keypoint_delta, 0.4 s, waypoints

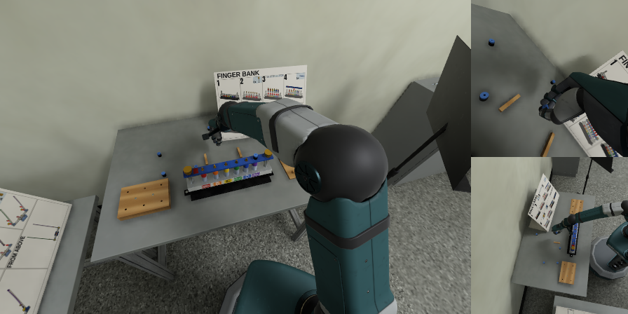R -74 533 531, 0 100 1, -42 -1 91, 6, tips 15 34 124, 24 54 126, 6 56 125. Base. Head 22 50. Camera 1428, 0 77 64, 100 0 0

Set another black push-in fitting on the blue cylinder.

R571444422496501503503501493t501511497i499494498m500495498
